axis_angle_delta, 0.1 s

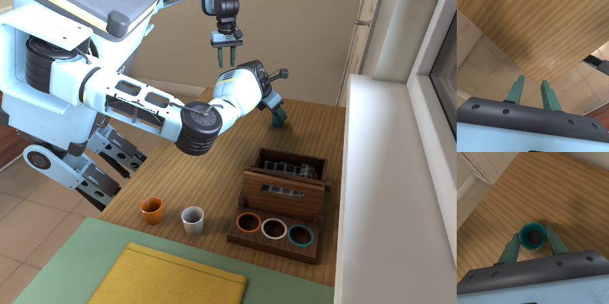R 593 77 48, 49 31 -81, 54 -84 0, 51. L 396 292 131, 0 -1 -100, -94 -35 1, 35. Base. Camera 497 -852 605, -7 78 -62, 100 8 0

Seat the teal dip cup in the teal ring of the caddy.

right position: 0.0 -0.3 0.9; rotation: 0.94 0.05 -0.35 0.1; gripper: 4.1
base: 0.0 0.0 0.0
